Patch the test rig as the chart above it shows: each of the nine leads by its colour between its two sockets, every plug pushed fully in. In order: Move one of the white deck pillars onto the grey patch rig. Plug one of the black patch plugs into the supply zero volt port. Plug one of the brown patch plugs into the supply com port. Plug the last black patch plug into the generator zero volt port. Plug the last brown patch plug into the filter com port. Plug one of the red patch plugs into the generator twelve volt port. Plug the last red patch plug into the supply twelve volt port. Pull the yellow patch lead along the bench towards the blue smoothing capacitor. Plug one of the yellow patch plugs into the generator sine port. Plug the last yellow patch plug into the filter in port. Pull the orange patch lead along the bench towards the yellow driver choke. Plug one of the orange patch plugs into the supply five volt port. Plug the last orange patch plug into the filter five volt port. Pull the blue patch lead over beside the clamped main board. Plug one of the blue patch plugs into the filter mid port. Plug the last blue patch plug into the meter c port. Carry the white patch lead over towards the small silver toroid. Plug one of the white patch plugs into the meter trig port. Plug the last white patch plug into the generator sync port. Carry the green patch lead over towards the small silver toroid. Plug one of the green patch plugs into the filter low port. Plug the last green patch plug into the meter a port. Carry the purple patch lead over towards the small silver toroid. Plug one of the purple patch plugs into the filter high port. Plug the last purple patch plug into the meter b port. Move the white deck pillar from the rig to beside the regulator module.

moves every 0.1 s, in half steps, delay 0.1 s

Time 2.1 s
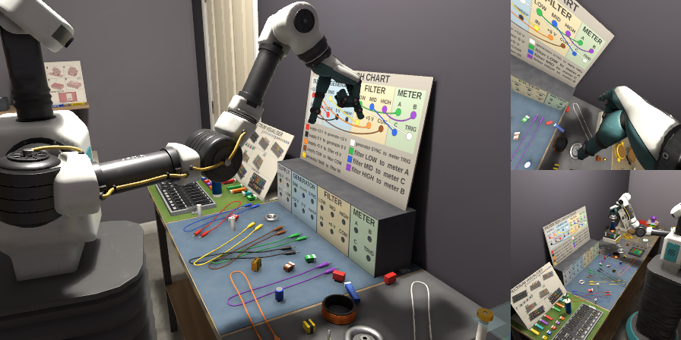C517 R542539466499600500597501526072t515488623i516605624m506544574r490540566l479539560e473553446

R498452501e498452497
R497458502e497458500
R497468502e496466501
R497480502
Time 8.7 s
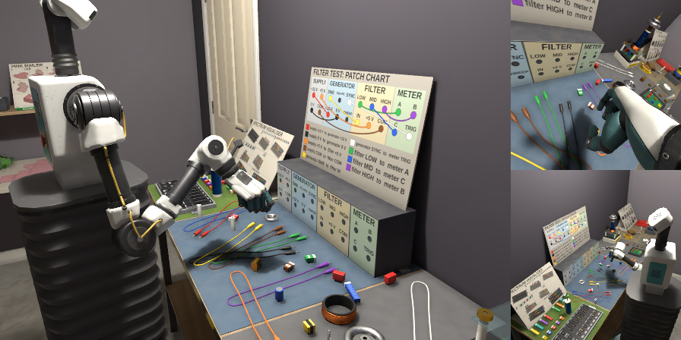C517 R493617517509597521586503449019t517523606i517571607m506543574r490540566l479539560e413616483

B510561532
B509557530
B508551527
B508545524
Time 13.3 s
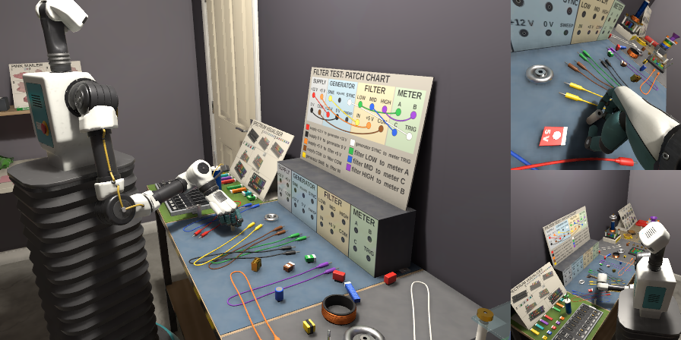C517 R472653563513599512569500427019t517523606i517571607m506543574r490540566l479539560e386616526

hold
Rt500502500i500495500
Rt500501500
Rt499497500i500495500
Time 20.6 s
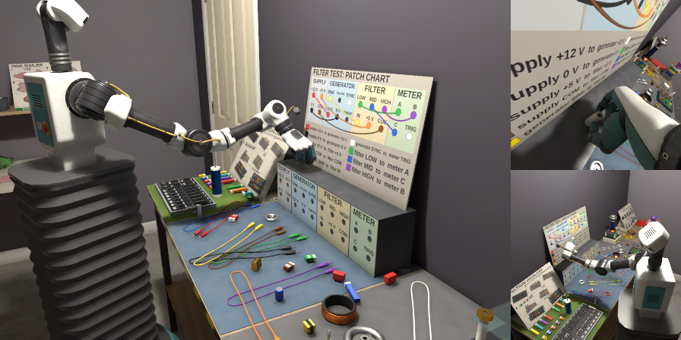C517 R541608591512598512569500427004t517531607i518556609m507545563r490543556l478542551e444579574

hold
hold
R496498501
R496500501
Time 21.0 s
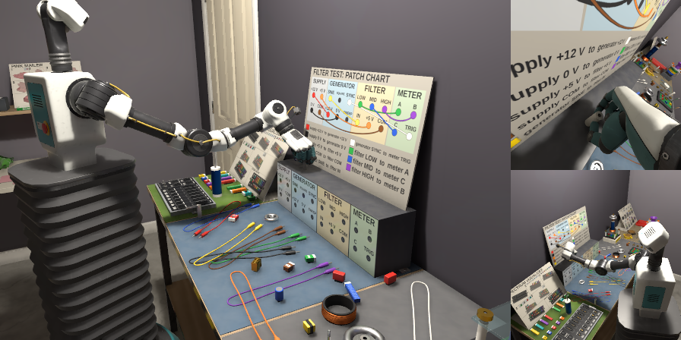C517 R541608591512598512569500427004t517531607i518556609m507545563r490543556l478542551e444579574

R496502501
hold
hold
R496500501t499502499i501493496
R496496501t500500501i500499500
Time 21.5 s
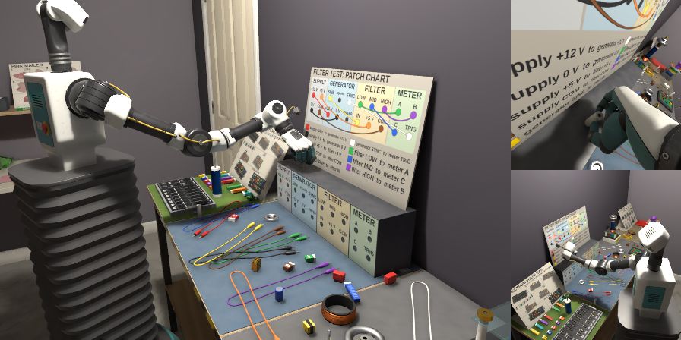C517 R541608591513598512569500427004t517531607i518556609m507545563r490543556l478542551e444579574

R496496501499500498500t500498500i500502500
Rt500495500i500504499
Rt499489498i499513498m500499503r500499502l500499501
Rt499488500i498516498m500499506r500497503l501497503
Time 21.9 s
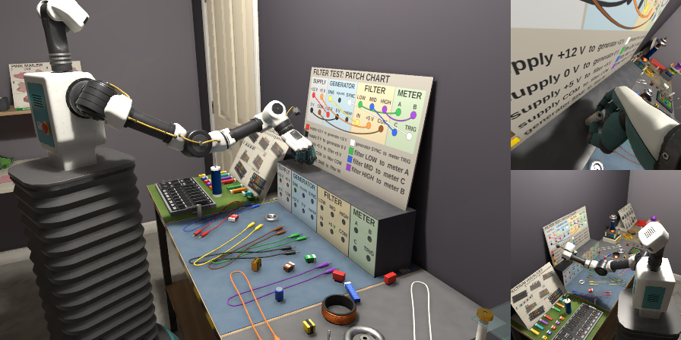C517 R541608591513598512569500427009t517528608i518559609m507545563r490543556l478542551e443579574

Rt500495499i499510499r500498506l501498505
Rt500501500m500500506r500499504
R497488500t500504499i500499500m500500506r500500503l500500502
R497480500r500500502l500500503
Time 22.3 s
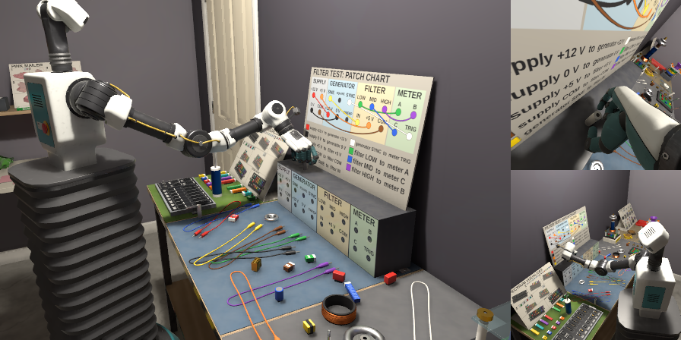C517 R541608591513598512569499427021t517521607i517571607m507543570r490540561l479539555e443579574

R497462500r500500502
R494454499r500500502l500500503
R496464498r500500502
Rr500500502
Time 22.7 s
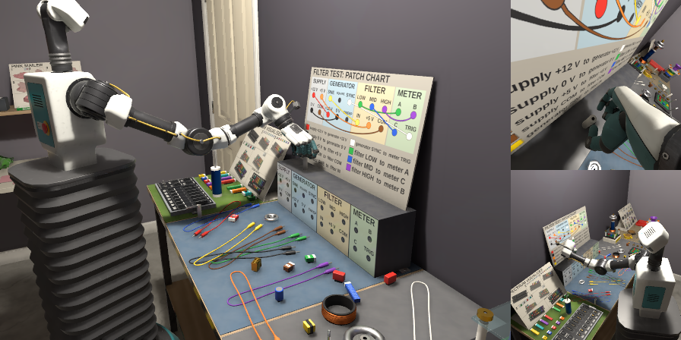C517 R541602591513598512569499427019t516523606i517571607m507543574r490540564l478539558e444578574

Rr500500502l501500501
R496496501
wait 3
R495492484502508499500t501505500i501495500
R491490464502516496500
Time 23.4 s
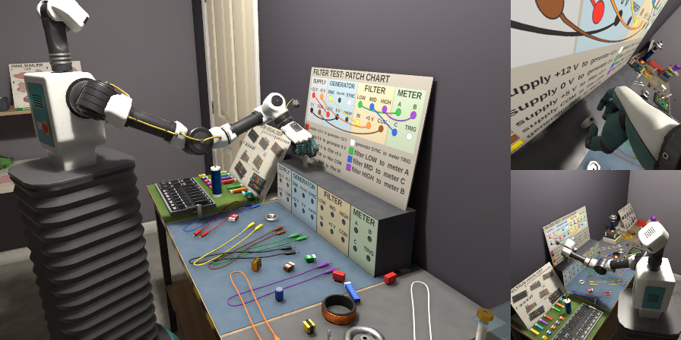C517 R541601591513598512569499427019t516523606i517571607m507543574r490540566l479539560e444577574

R486490441505526494500
R481496427504534492500i500498500
R475504419504538492500t500500501i499500500
R469518418502538493500t500499499i500497499
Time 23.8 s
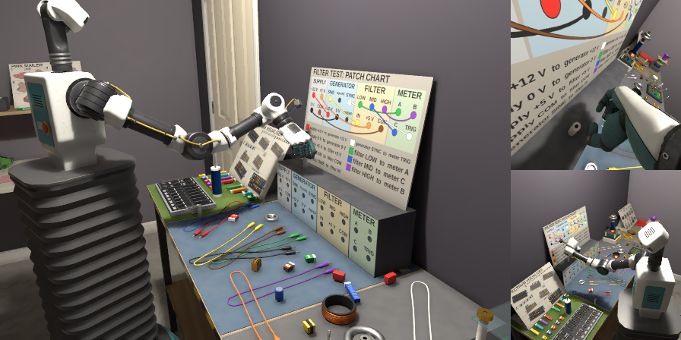C517 R539600581519597512556499417012t517528606i518566607m507543574r490540566l479539560e444581568

R462538421501536494500t500501500i500499500
R457554422498532497500t500502499i500497499l500500499
R454566424497530500500t500500501i500501501l500499500
R453572430497526500500t500500501l500500501
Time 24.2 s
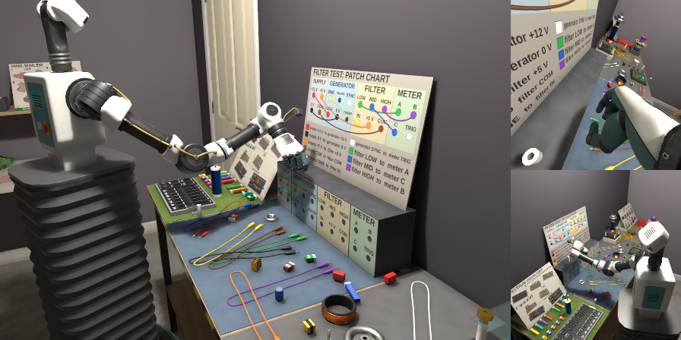C517 R533607565525596507534498406010t517529606i518564607m507543574r490540566l479539559e441589556

R453574433500524500500l500500501
R452574436500524500500
R453572433502526499500
R450572432502526499500t500500499
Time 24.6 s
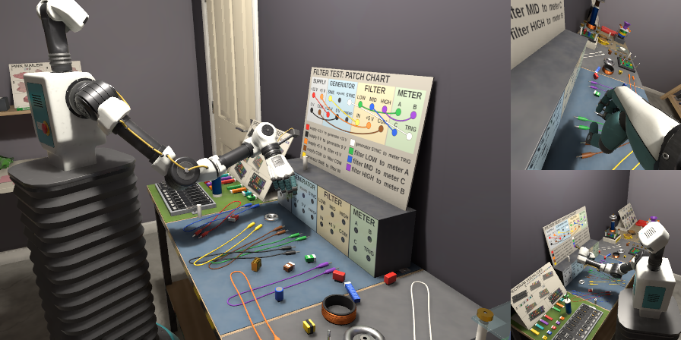C517 R524622551527596502517497401011t517529607i518565608m507543574r490540566l479539560e435597543

R448570429503526498500
R447568432502528496500
R450564435502528496500
R453562440502526496500
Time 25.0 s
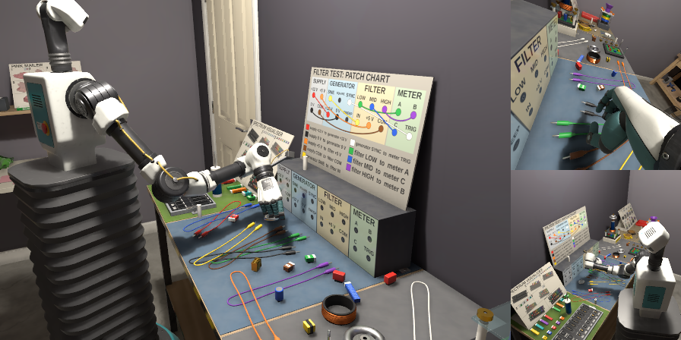C517 R515637537529596498499499400010t517529606i518565608m507543574r490540566l479539560e428601529

R465554456502518496500
R477544472502512499500
R489524488
hold
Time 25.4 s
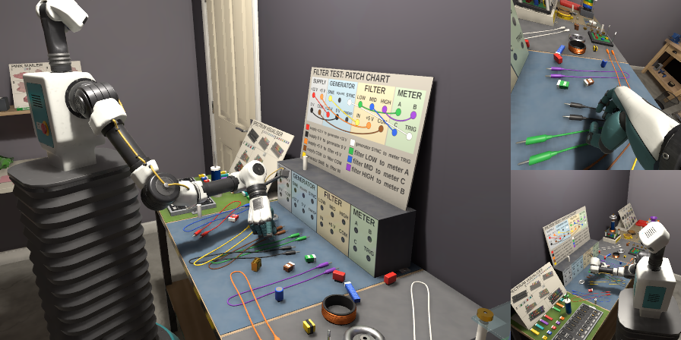C517 R508649527531595496485500401010t517529606i518565608m507543574r490540566l479539560e423602522

hold
hold
hold
R498498501
R500498503
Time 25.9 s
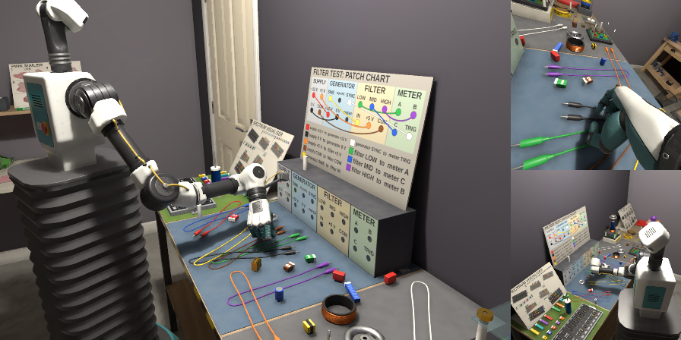C517 R507650527530595495484500401010t517529606i518565608m507543574r490540566l479539560e423602522

hold
R500496503
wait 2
R508502501499498498500
R522510499499494498500
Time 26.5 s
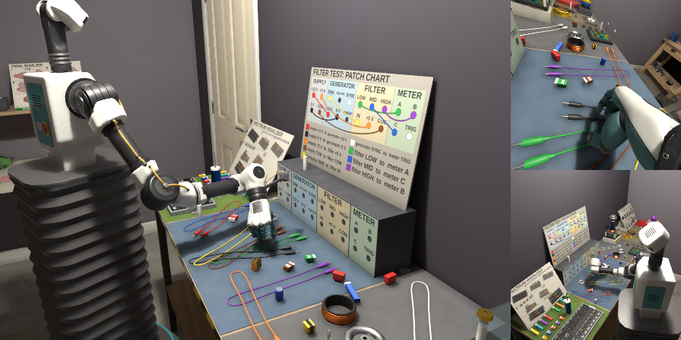C517 R507650527530595495484500401010t517529606i518565608m507543574r490540566l479539560e423602522

R535518497500492500500
R541522495500490500500
R533526498
R519528499
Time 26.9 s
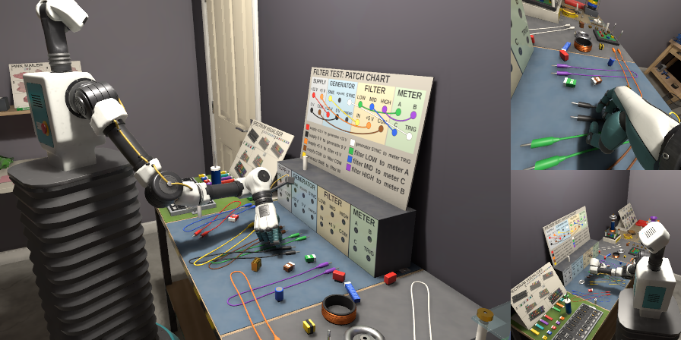C517 R514654526530595497489500401010t517529606i518565608m507543574r490540566l479539560e425602527

R506524501
R500518500
R498514501
hold
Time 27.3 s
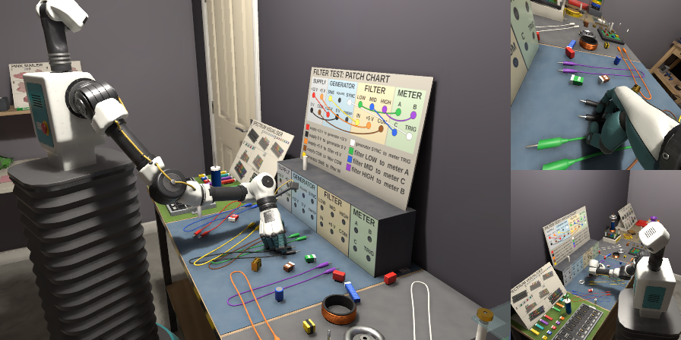C517 R516658526531595496490499401010t517529606i518565607m507543574r490540566l479539560e427602531

hold
hold
Rt500505501i500497502
Ri500497501
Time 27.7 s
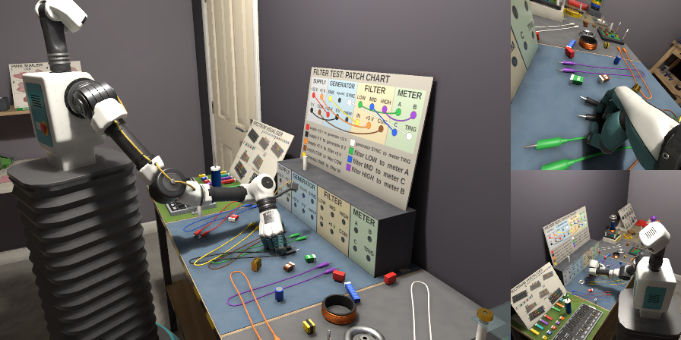C517 R516659526531595496490499401010t517529606i518565607m507543574r490540566l479539560e427602532

Rt500504500i500496501
Rt500502499i500496500
Ri500496500
Rt500501500i500496500
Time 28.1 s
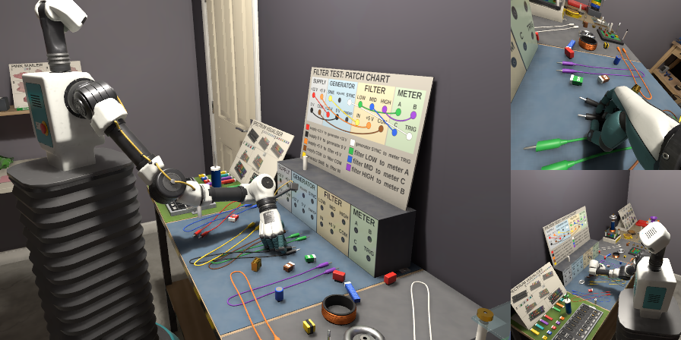C517 R516659525531595496489499401004t517534606i518563607m507543574r490540566l479539560e427602532

Rt500496500i500496500
hold
Ri500495500
Rt500501500i500499500l500500499
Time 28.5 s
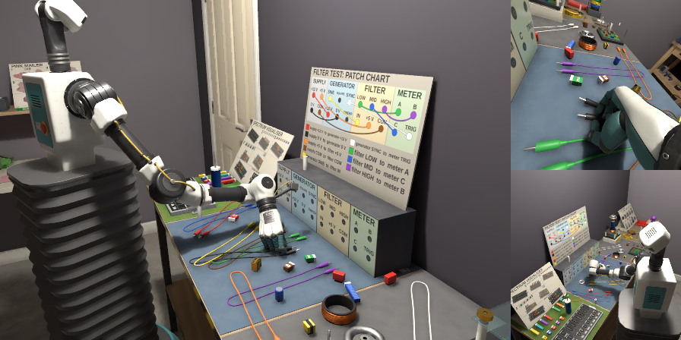C517 R516659525531595495489499401006t517532606i518562608m507543574r490540566l479539560e427602532

Rt501504499i501497499m500500499r500500498l500500498
Rt501507498i501496498m500500497r500500497l501500497
Rt501506498i501495498r500500497
Rm500500497r500500497l501501497
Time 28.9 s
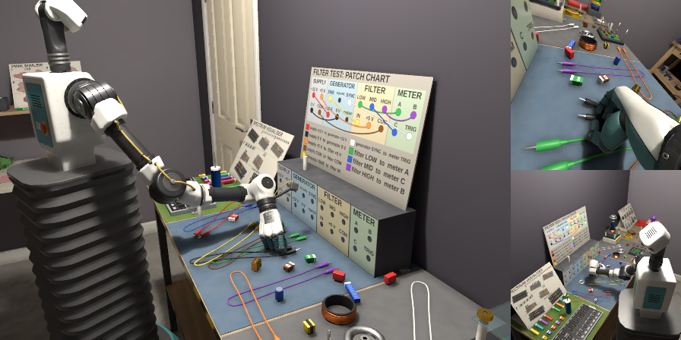C517 R516659525531595496490499401003t518534605i518560607m507543573r490540564l479539558e427602532

Rm500500497r500500497
Rm500500497l501500498
Rt500504498i501496499m500500497r500500497l500500498
Rm500500497l500500498
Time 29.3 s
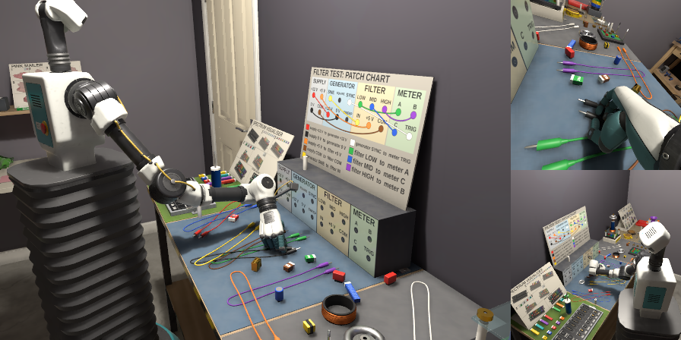C517 R516659526531595496490499401001t518536605i519559606m507544569r490540561l479540555e427602532

Rm500500497r500501497l500500498
Ri500495499m500500497l500501498
Rr500501498
R498504504t500502499i500498499r500500499
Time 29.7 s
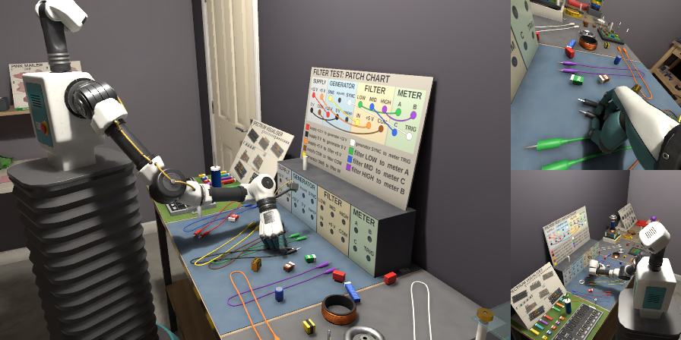C517 R517659526531595496490499401000t518536605i519559606m507544565r490541558l479540553e427602532

R495496504500500500500t500501500i500501500m500500502r500499501l500499501
R497492502t500498500i500503500m500500502l500499501
R497490502t500495502i500505500
R498492501502508499500t499492500i499507500m500500502r500500502l500500502
